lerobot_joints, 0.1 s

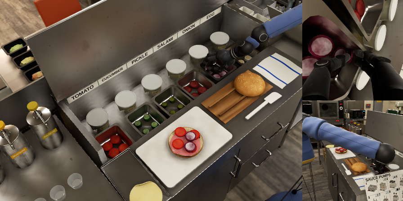R joints 65 63 -96 106 -16 -31 94, 845 -349 59, 70 18 -69, 67 17 72, 13, tips 0 -18 176, 15 17 178, -15 17 178. Torso joints 786. Base. Camera 338 897 1369, 39 -51 -77, -84 -53 -7
{"j1.pos": 64.9, "j2.pos": 62.6, "j3.pos": -95.8, "j4.pos": 106.0, "j5.pos": -16.2, "j6.pos": -31.2, "j7.pos": 93.6, "grip.pos": 8, "thumb_x.pos": 0.0, "thumb_y.pos": -18.3, "thumb_z.pos": 176.2, "index_x.pos": 15.2, "index_y.pos": 17.3, "index_z.pos": 177.6, "middle_x.pos": -15.2, "middle_y.pos": 16.5, "middle_z.pos": 178.0, "t1.pos": 786.3, "forward.pos": 0.0, "left.pos": 0.0, "turn_left.pos": 0.0}

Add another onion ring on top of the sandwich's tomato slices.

{"j1.pos": 67.0, "j2.pos": 59.7, "j3.pos": -94.1, "j4.pos": 104.8, "j5.pos": -29.5, "j6.pos": -34.3, "j7.pos": 105.5, "grip.pos": 6, "thumb_x.pos": 0.0, "thumb_y.pos": -16.3, "thumb_z.pos": 176.2, "index_x.pos": 15.2, "index_y.pos": 16.1, "index_z.pos": 177.6, "middle_x.pos": -15.2, "middle_y.pos": 14.5, "middle_z.pos": 178.0, "t1.pos": 786.3, "forward.pos": 0.0, "left.pos": 0.0, "turn_left.pos": 0.0}
